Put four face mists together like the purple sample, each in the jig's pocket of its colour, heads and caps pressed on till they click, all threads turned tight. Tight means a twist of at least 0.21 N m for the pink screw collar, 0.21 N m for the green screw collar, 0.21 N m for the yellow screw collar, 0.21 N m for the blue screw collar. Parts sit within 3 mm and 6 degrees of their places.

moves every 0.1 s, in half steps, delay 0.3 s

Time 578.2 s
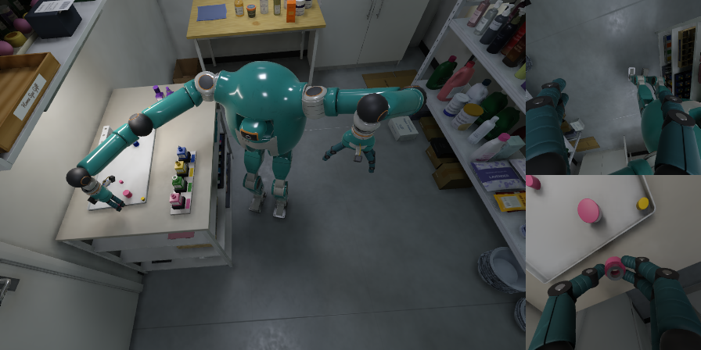C559 R330737357500600500598500478020t500482645i512519646m488519646e366684421 L562673363500600501404500528126t500575645i512426647m488426647e613647406

R587466478500408500500
R591466496500406500500
R590466515500408500500
R593470532501408498500
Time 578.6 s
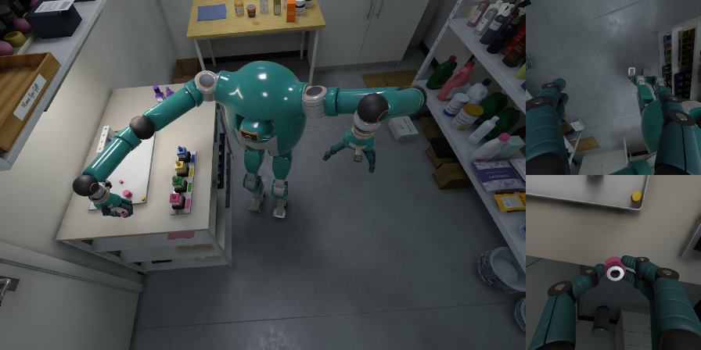C559 R350729348499600500584501554020t500482645i512519646m488519646e369681418 L562673363500600501404500528126t500575645i512426647m488426647e613647406

R595470543500408497500
R598468552500408497500e472478539
R597468557501414498500e478468534
R592474553501426498500e487480522
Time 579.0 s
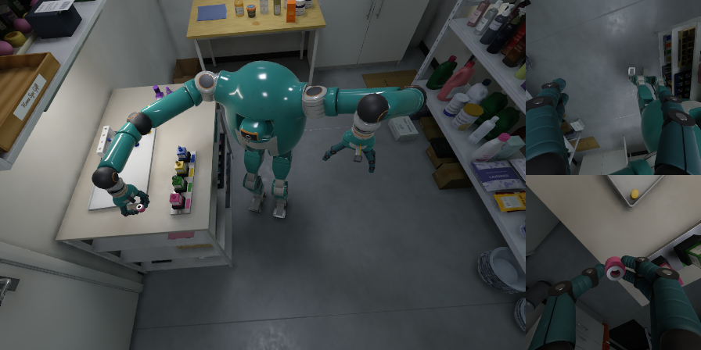C559 R367723354499600499537501593020t500482645i512519646m488518646e363682426 L562673363500600501404500528126t500575645i512426647m488426647e613647406

R578482543501444498500e492484514
R552500530502466497500e494484508
R532508518501484498500e495490507
R514512508501494498500
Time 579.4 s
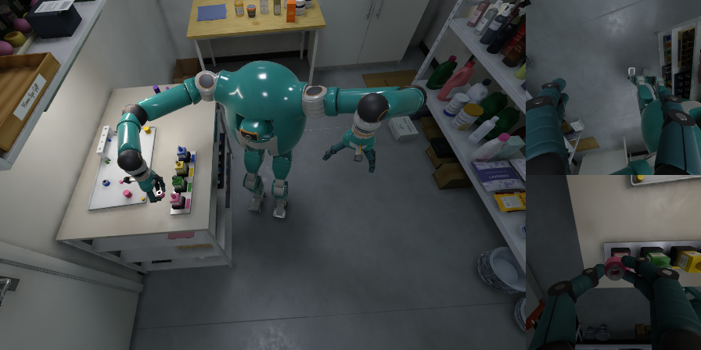C559 R387717365499600500482500598020t500482645i512519646m488518646e359677432 L562673363500600501404500528126t500575645i512426647m488426647e613647406

R506502502
hold
hold
R498500499
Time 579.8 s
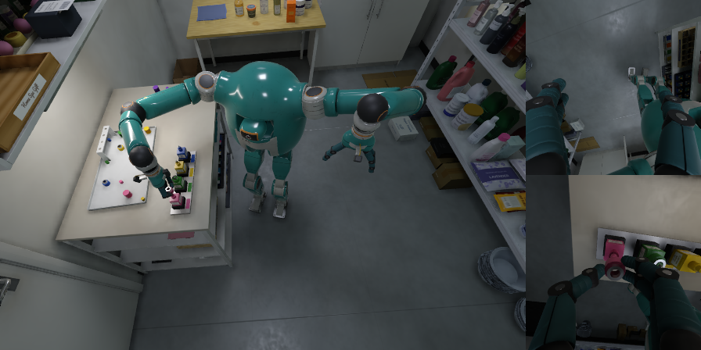C559 R391719367500600500474500597020t500482645i512519646m488518646e359676432 L562673363500600501404500528126t500575645i512426647m488426647e613648406

hold
hold
hold
R498514499
R494528498
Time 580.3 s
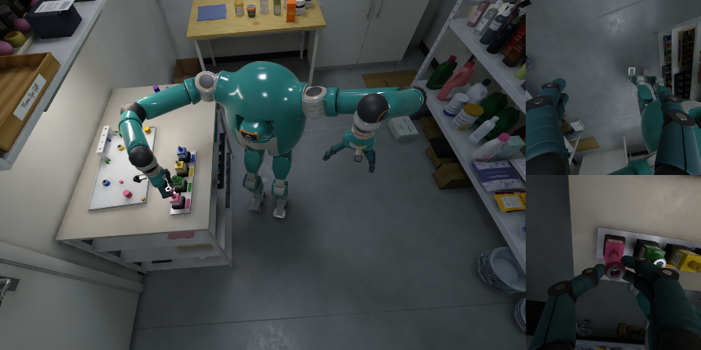C559 R391719367500600500475500597020t500482645i512519646m488518646e359676432 L562673363500600501404500528126t500575645i512426647m488426647e613648406

R496534499
R498530499
R500518500
hold
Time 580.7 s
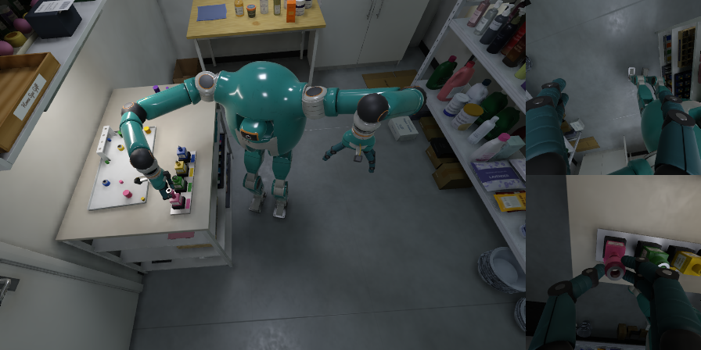C559 R390724367500600500475500597020t500482645i512519646m488518646e358678433 L562673363500600501404500528126t500575645i512426647m488426647e613648406

hold
R500500500
hold
hold
R500502500
